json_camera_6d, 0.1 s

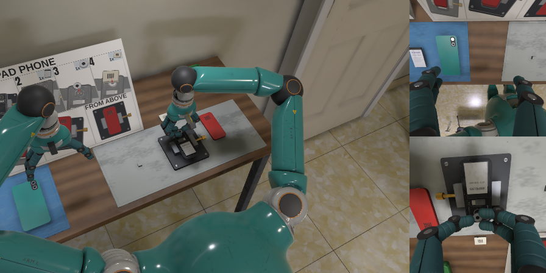R -79 -14 1193, -11 59 80, -88 33 -35, 6, tips 0 -14 129, 12 9 131, -12 9 131. L -367 69 954, -10 59 80, 90 -29 33, 126, tips 0 75 145, 12 -74 147, -12 -74 147. Base. Camera 1001, 10 -59 -80
{"right": {"position": [-0.079, -0.014, 1.193], "rotation": [0.470, 0.740, -0.481, -0.876, 0.326, -0.355], "gripper": 0.006, "thumb": [0.000, -0.014, 0.129], "index": [0.012, 0.009, 0.131], "middle": [-0.012, 0.009, 0.131]}, "left": {"position": [-0.367, 0.069, 0.954], "rotation": [-0.423, -0.754, 0.502, 0.900, -0.287, 0.327], "gripper": 0.126, "thumb": [0.000, 0.075, 0.145], "index": [0.012, -0.074, 0.147], "middle": [-0.012, -0.074, 0.147]}, "base": [0.000, 0.000, 0.000]}

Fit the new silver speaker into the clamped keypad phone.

{"right": {"position": [-0.081, -0.011, 1.198], "rotation": [0.471, 0.735, -0.488, -0.876, 0.326, -0.355], "gripper": 0.000, "thumb": [0.000, -0.011, 0.127], "index": [0.012, 0.006, 0.130], "middle": [-0.012, 0.007, 0.129]}, "left": {"position": [-0.367, 0.069, 0.954], "rotation": [-0.423, -0.754, 0.502, 0.900, -0.287, 0.327], "gripper": 0.126, "thumb": [0.000, 0.075, 0.145], "index": [0.012, -0.074, 0.147], "middle": [-0.012, -0.074, 0.147]}, "base": [0.000, 0.000, 0.000]}
